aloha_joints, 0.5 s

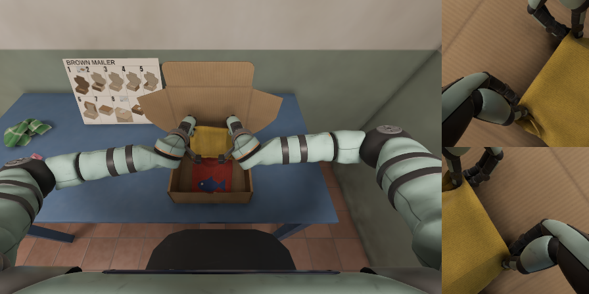R joints 60 35 -86 105 14 -86 116, 506 -38 200, 54 -1 -84, 81 26 52, 1, tips 13 30 105, 18 44 106, 3 43 107. L joints 44 44 -70 110 5 -74 100, 506 102 200, 55 0 -84, -81 26 -53, 0, tips 16 -36 104, 17 -50 105, 3 -41 105. Torso joints 384. Base. Head 0 54. Camera 75 1 705, 57 0 -82, 0 -100 0
[0.773, 0.767, -1.229, 1.929, 0.082, -1.292, 1.748, 0.00, 0.016, -0.036, 0.104, 0.017, -0.050, 0.105, 0.003, -0.041, 0.105, 1.048, 0.614, -1.503, 1.834, 0.240, -1.501, 2.031, 0.01, 0.013, 0.030, 0.105, 0.018, 0.044, 0.106, 0.003, 0.043, 0.107, 0.384, 0.000, 0.000, 0.000, 0.002, 0.948]

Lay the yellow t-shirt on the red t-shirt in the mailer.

[0.737, 0.748, -1.244, 1.899, 0.039, -1.270, 1.760, 0.00, 0.018, -0.069, 0.083, 0.017, -0.027, 0.093, 0.005, -0.030, 0.098, 1.018, 0.593, -1.531, 1.804, 0.209, -1.489, 2.053, 0.00, 0.018, 0.071, 0.081, 0.015, 0.018, 0.090, 0.004, 0.026, 0.097, 0.386, 0.000, 0.000, 0.000, 0.002, 0.948]
